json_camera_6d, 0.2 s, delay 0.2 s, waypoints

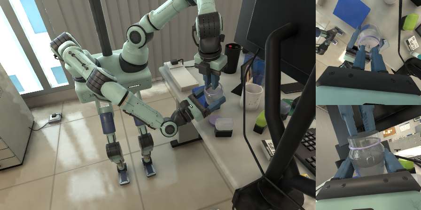R 221 -44 781, 82 -58 2, 46 64 -62, 72. L 193 -77 727, 23 65 73, 71 40 -58, 19. Camera 619, -7 -78 -63
{"right": {"position": [0.221, -0.044, 0.781], "rotation": [-0.349, -0.513, -0.784, 0.460, 0.635, -0.620], "gripper": 0.072}, "left": {"position": [0.193, -0.077, 0.727], "rotation": [0.664, -0.651, 0.368, 0.712, 0.398, -0.579], "gripper": 0.019}}

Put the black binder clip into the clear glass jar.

{"right": {"position": [0.221, -0.045, 0.780], "rotation": [-0.347, -0.518, -0.782, 0.453, 0.637, -0.624], "gripper": 0.062}, "left": {"position": [0.186, -0.093, 0.705], "rotation": [0.651, -0.650, 0.393, 0.727, 0.385, -0.569], "gripper": 0.019}}
